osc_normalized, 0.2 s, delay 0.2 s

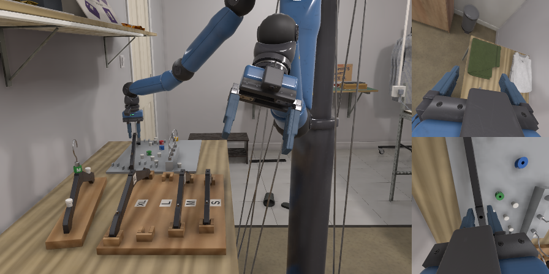R 477 -615 115, -1 -1 -100, -99 14 1, 31. L 335 539 379, 40 50 -77, 91 -31 27, 94. Base. Camera 562 1052 528, -25 -93 -25, -96 26 -2

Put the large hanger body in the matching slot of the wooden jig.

[0.001, 0.003, -0.001, 0.000, 0.000, 0.000, 0.97, 0.000, 0.000, 0.000, 0.000, 0.000, 0.000, -1.00, 0.000, 0.000, 0.000]
